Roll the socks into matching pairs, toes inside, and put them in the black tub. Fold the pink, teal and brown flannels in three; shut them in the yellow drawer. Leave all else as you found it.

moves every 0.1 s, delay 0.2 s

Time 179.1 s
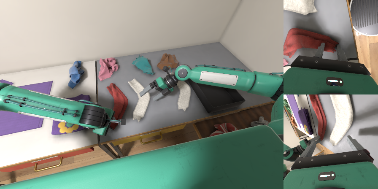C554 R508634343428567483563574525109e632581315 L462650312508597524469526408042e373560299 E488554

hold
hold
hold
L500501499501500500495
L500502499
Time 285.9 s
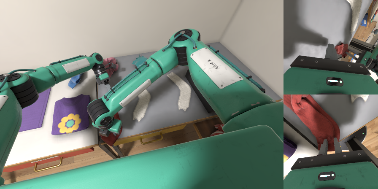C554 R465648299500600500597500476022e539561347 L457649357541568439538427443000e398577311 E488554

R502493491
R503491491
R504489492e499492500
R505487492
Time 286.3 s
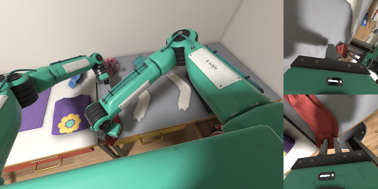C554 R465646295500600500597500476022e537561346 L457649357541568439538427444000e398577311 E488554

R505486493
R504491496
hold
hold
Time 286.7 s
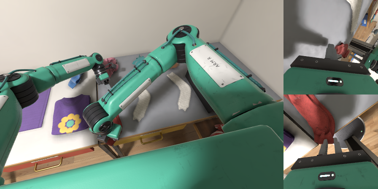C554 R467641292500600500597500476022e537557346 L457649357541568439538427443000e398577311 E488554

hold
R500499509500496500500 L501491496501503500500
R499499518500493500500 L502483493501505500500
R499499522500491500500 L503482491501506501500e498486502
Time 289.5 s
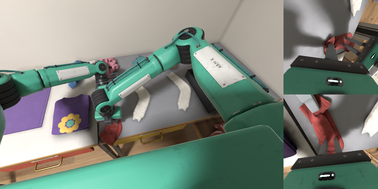C554 R464651313500600500599500513022e543560348 L456650337521574436522433429000e388573308 E488554

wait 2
R502504503500499500500 L499502503501499501500
R503503505500497500500 L500502505501498501500
R504503507500497500500 L500501506501497500500
R504503507500497500500 L500501506500497500500
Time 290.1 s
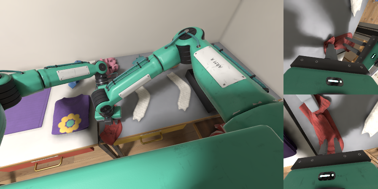C554 R464651314500600500599500514022e543560348 L456650338521574436522433429000e388573308 E488554

R504503507500497500500 L500501506500497501500e503499501
R505502507500497500500 L501501506501497501500e503498502
R505502507501497500500 L500501507501496500500e502500501
R504502506 L500500506501497500500
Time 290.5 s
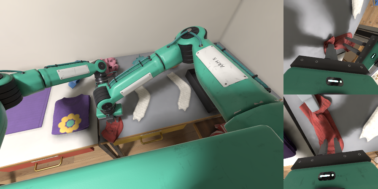C554 R465651316500600500598500518022e545560348 L456650340523574436525432431000e389573308 E488554

R503502504500499500500
hold
hold
hold
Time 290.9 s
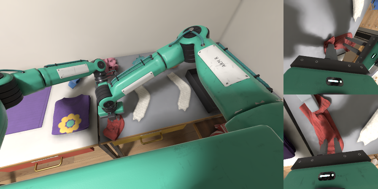C554 R466651319499600500598501522022e547559348 L456650342526574438528433431000e389573308 E488554

R503502503500499499500 L500500503500498500500
R505502506500497499500 L501500506500496500500
R505502508500496500500 L501500507501496500500
R505502508500497500500 L501500507501496501500
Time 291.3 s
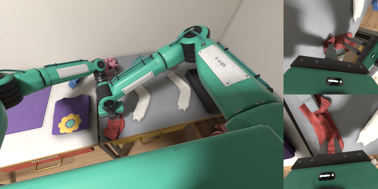C554 R466651320500600500597500524022e547559349 L456650343527574438529432432000e389573308 E488554

R505502508500497500500 L500500507501496501500
R505502508500497500500 L500500507500496500500
R505502508500497499500 L500500506500497500500
R505502507500496499500 L501500506501497500500
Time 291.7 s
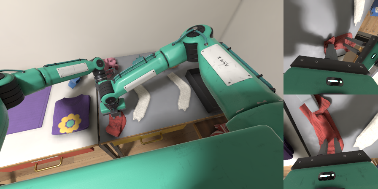C554 R468651324499600500596501529022e549559349 L456650346530574440533433434000e390574308 E488554

R505502507500496500500 L501500506501496500500
R505502508500497500500 L501500506500496500500
R505502508500497500500 L501500506500496501500
R504502508500497500500e501498500 L501500506500497501500
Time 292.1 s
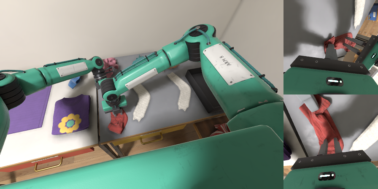C554 R469651327499600500594501534022e552558349 L456650349534574442536433435000e390574308 E488554

R505502508500497500500 L501500507501497500500
R505502508501497500500 L501500506501496500500
R505501508501496499500 L501500506500496500500
R504501507500497499500 L501500506500497500500
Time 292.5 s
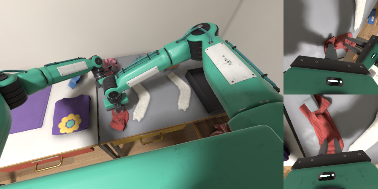C554 R470652330499600500593501538022e553557349 L456650351536574443539433437000e391575309 E488554

R503502504500498500500 L501500503500498500500
hold
hold
hold
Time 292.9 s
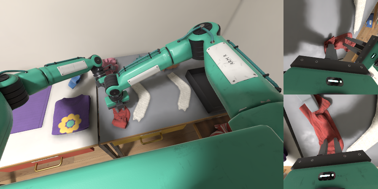C554 R471652333499600500591500542022e555557349 L456650354538574444542432439000e392576309 E488554

R504499498500507500500 L500501500
R506497497500513500500
R506497496500515500500
R505497495500515500500 L500501499
R505498494500516500500
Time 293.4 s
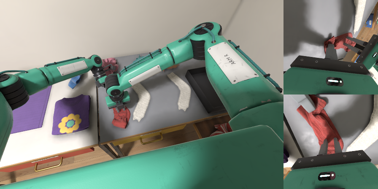C554 R472651333499600501594500534022e556557349 L456650354539574444542432439000e392576309 E488554

R506499492500517500500e502500500
R506500491500517500500
R506500490500517500500
R505500489500517500500
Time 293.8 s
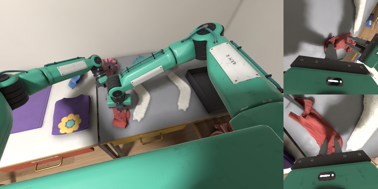C554 R474650330500600501599500510022e558557349 L456650354539574444542432439000e392576309 E488554

R505500489500516500500
R503499489500511500500
R501499488500506500500
R498499487500504500500
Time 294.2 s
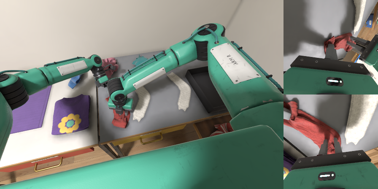C554 R476650326500600501599500485022e559558349 L456650354539574445542432439000e391576309 E488554

R497499486500503500500
R496499486500503500500e492499500
R495499487
R495499487500501500500
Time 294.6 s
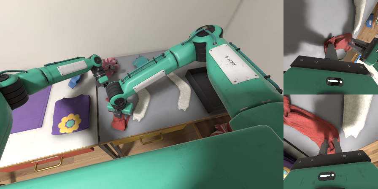C554 R476650321500600501597500478022e557559349 L456650354539574445542432439000e391576309 E488554

R496499486
R497499486
R496499487
R496499487
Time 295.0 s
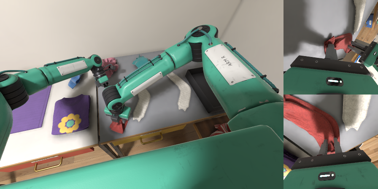C554 R474650315500600500597500476022e553559349 L456650354539574445542432439000e392576309 E488554

R496499487
R496499487
R496500488
R496500488
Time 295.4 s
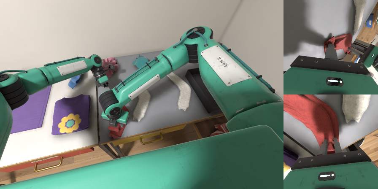C554 R472650310500600500597500476022e549560349 L456650354539574445542432439000e392576309 E488554

R497500488
R497500489
R497500489
R496500489
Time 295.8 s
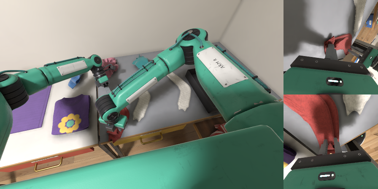C554 R470650305500600500597500476022e546561348 L456650354539574445542432439000e392576309 E488554

R496500489e490500498
R496499489 Le502498501
R497499490
R498500491
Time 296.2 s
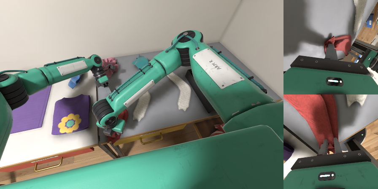C554 R469650301500600500597500476022e542562347 L456650354539574445542432439000e392576309 E488554

R499499492
R501496493
R503492495
R505486496
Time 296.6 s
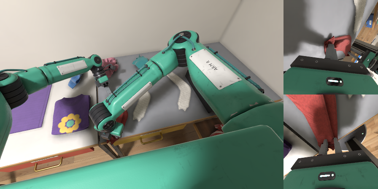C554 R467650297500600500597500476022e539563347 L456650354539574445542432439000e392575309 E488554

R507480496
R509476497
R510475499
R507484500
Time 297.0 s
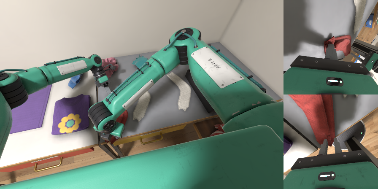C554 R469645295500600500597500476022e540560347 L456650354539574445542432439000e392575309 E488554

hold
hold
hold
hold
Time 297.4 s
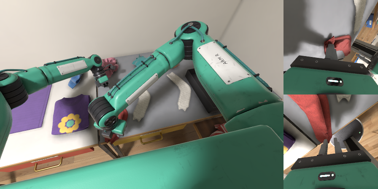C554 R472637295500600500597500476022e543555348 L456650354539574445542432439000e392575309 E488554

R498504506e501500500 L497498495503502502510
R494509513500499500500e501502500 L494496491506503503508
R493511516 L492495490507504504500
R494511514500498500500 L493495490507504504500
R496511511 L493492490507504503504
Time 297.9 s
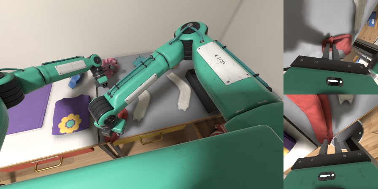C554 R470640298500600500597500476022e543556348 L455649352536577447542436436010e389573308 E488554

R498511508500499500500 L493492489507504503507
R499511505500499501500 L493492490506504503500
R499511504 L494493490506504503504
R500512503 L493493491506504504500
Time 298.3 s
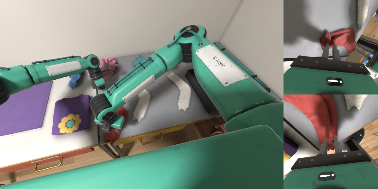C554 R468645303500600500598500478022e544559348 L452647348529583453540445427013e383568305 E488554

R500512501 L493493490506504504503
R500509500 L493493490506504503500
R500506501 L493493490506504503503
L493493491506504503500e493488495
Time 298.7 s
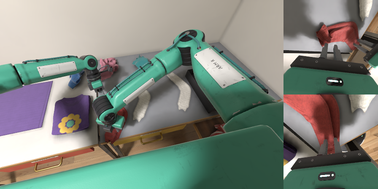C554 R468650304500600500598500479022e544563347 L449644344522589459538454420020e378563302 E488554

R501502499 L493493491506504503504
R501503496 L494494491506504503500
R501503493 L493494490506504504503
R501503490 L493492490507504504500
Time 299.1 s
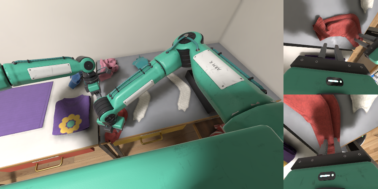C554 R467652305499600500598501479022e544564348 L446643341517592466535462415027e373559299 E488554

R501503488 L494493491506504503500
R501503488 L497495494
R501503489 L499498498501501501500
R501503490
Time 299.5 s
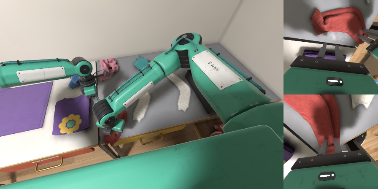C554 R467652302499600500598501479022e542565347 L442640337509596475531473409030e369555295 E488554

R501502490e493500499
R502498492e496498500 L501499499e500499502
R502494495500500499500
R501490498
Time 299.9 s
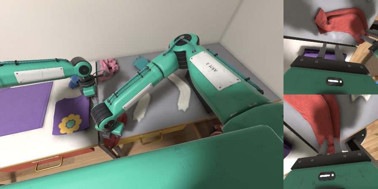C554 R467652298499600500598501479022e540564347 L442639336508597476531474408030e369554295 E488554

R501489499
R501492499
hold
hold
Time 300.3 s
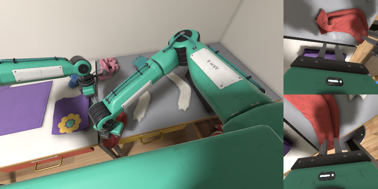C554 R467648298500600501598500479022e540561347 L442638336509597476531474408030e369552295 E488554

hold
R501498499 L501497499
R501492499e501492500 L501492499e501494501
R501484499e501484500 L501484499e501485501
R501477499e501477500 L501477499e501478501
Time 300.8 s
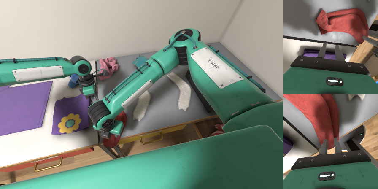C554 R467647297500600500598500479022e540561347 L442638336509597475531474408030e369552295 E488554

R502473499e502475501 L501473499e500475501
R501472499e502476501 L501472500e500477500
R501478500e502481500 L501477500e500482500
R501479500e502480500 L501478499e501481501
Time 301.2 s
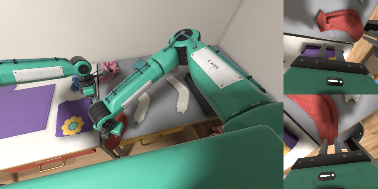C554 R467647297500600500598500479022e540559347 L442639336509597476531474408030e369551295 E488554

R501478500e501478500 L501478499e501479501
R501476499e501477500 L502477499e501478501
R501479499e501480500 L502480499e502480502
R501486499e501485500 L501486499e502484502
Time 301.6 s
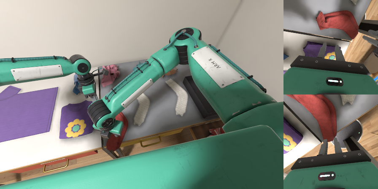C554 R468646297500600500598500479022e540560347 L442637336509597476531474408030e369552294 E488554

Re500492500
hold
hold
hold
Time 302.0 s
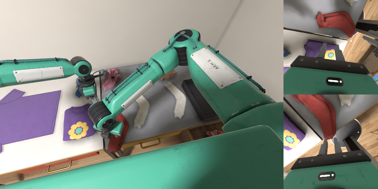C554 R467648297500600500598500479022e540561347 L442639336509597476531474408030e369553295 E488554

hold
R511499501502494503497 L499498490503502500503
R520500504504489506500 L497499482505505501504
R524500504505487507497 L497501478506506502500
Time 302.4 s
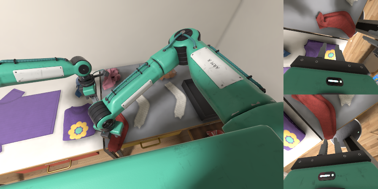C554 R467647297500600500598500479022e540561347 L442639336509597475531474408030e369553295 E488554

R523500504505487506494 L499501478506506502500
R522501504505487506500 L500502478506506501500
R520502503505487506497 L500503478506506501504e492497491
R518502502505487506500 L501504478506506501500e494496493
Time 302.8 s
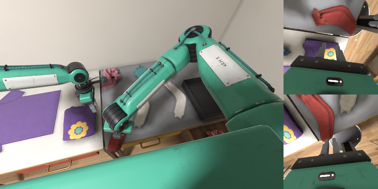C554 R476648299490599506599510497013e550559349 L440639328505598483524482404034e364552290 E488554

R517502501505487506500 L502503477506506502500e495499494
R515502501505487506500 L504503477506506502500e496503495
R513502500505487507497e521498500 L505504477506506501504e497503497
R511502500505487507500 L507505477508506500500
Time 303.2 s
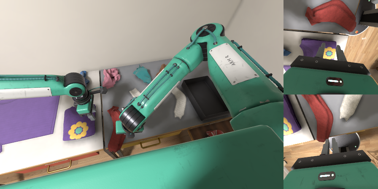C554 R484649301479597510597519517010e561558349 L440641319502600492515492401038e361551286 E488554

R509503499505487506495 L508505476510507499500
R506504498505488506500 L510506474511507499500
R504503498505488506500 L513507473512507499504
R503504497507487506500 L515508472512506499500
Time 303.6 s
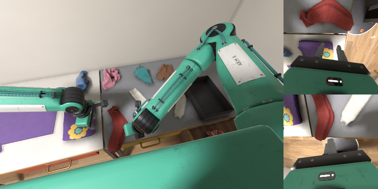C554 R488650301468594512589526537000e569558349 L443643309502600504506504400042e359552284 E488554

R502504496510487505500 L516509472512506498500
R501505495511488505500e506516498 L516509475511506498500
R500504494511489505500e511523496 L511506484507505499500
R501503496507494503500e509517497 L505502494
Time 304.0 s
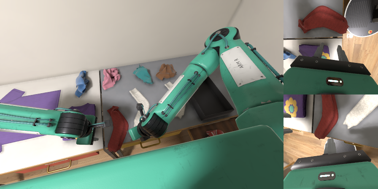C554 R489652300457589515578528556000e574561349 L448647297505598521496521402046e359561283 E488554

Re503507498 L502500499500500500503
L500500499500500500500
R500499499500500500500
hold
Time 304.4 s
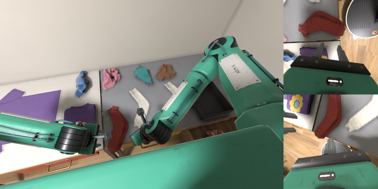C554 R489653299451585519570525567000e576568347 L451648293507596527492527404049e360566284 E488554

hold
R499502497502497501500e506511497 L508506499500504501510
R498504495505494502500e510521494 L515514498501507502516
R498505494506493503500e508521494 L517518497501509502500
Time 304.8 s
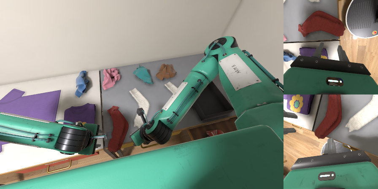C554 R489653299451585519570525567000e577568347 L451649293507596527492527404049e360566284 E488554

R498504494507494503500e506519495 L515517496501509502505
R498504493507494503500e505517495 L511515494500509502500
R497504492506493503500e508517494 L508513494501509502500
R497504493506493503500e512521491 L505513493505506500500
